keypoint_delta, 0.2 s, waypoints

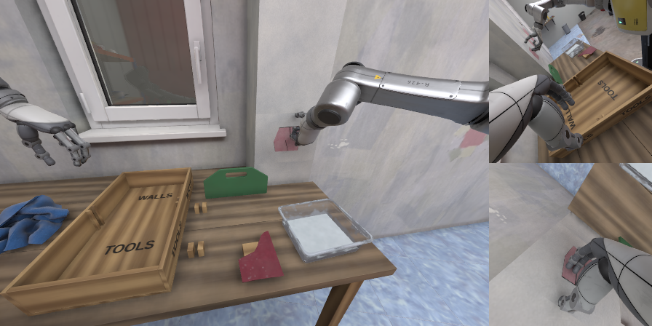R 198 148 602, -15 -4 99, 4 100 5, 53, tips 13 16 134, 26 85 135, 7 85 135, -11 43 71. L -483 190 392, 0 100 0, -99 0 -12, 56, tips 13 -15 134, 25 -87 136, 7 -87 135, -11 -43 71. Base. Camera 1236, 0 45 89, 100 0 0

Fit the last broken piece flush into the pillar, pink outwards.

R502501489501502501500493501t500501500i500498500m500499500r500500500 L500501501504499500495499499t500501500m500501500r500500500 B500500500
